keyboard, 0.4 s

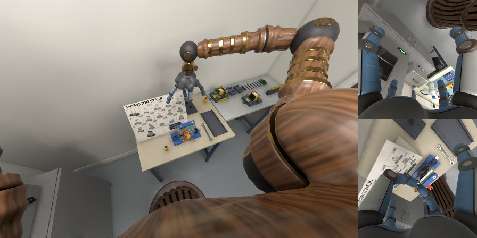R 46 541 541, 1 100 1, 28 1 -96, 6, tips 0 -13 163, 116 0 177, 0 13 163, -116 0 177. L -522 340 -185, 0 100 0, 93 0 38, 195, tips 0 110 179, 110 0 179, 0 -110 179, -110 0 179. Base. Head -22 55. Camera 854, 0 82 57, 100 0 0

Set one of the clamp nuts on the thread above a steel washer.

R> a21 f35 s84 q14 x6
